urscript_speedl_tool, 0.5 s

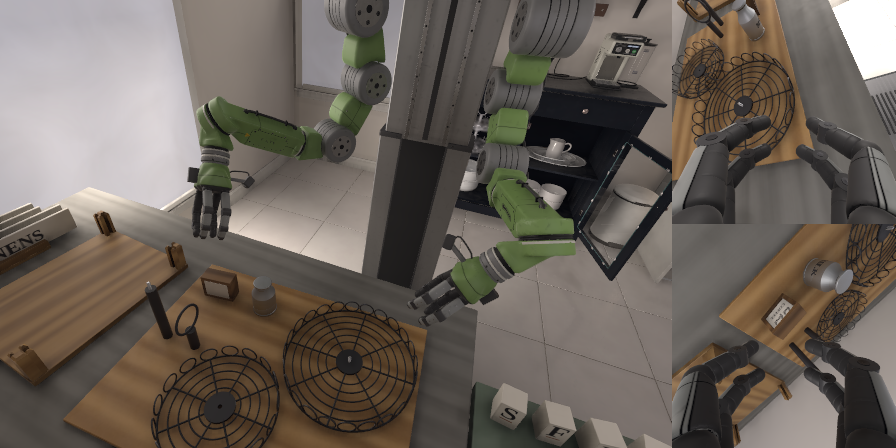R -253 472 599, -4 79 -61, 53 -50 -68, 50, tips 18 -35 146, 18 31 146, -18 31 146, -18 -31 146. L 199 521 453, -64 77 5, 49 35 80, 38, tips 18 31 146, 18 -23 145, -18 -23 145, -18 23 145. Base. Camera 614, 3 59 81, 100 -6 0

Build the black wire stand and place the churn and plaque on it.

speedl(in_tool([-0.092, 0.080, 0.048, 0.22, 0.39, -1.44]), a=5) # right
rq_move(147) # right
set_thumb([0.000, -0.002, 0.001]) # right
set_index([0.000, 0.006, 0.000]) # right
set_middle([0.000, 0.006, 0.000]) # right
set_ring([0.000, -0.006, -0.001]) # right
speedl(in_tool([0.001, -0.018, 0.011, -0.01, -0.29, 0.46]), a=5) # left
rq_move(179) # left
set_thumb([0.000, -0.003, 0.001]) # left
set_index([0.000, -0.010, 0.003]) # left
set_middle([0.000, -0.010, 0.003]) # left
set_ring([0.000, 0.012, 0.004]) # left
set_base([0.000, 0.000, 0.000])
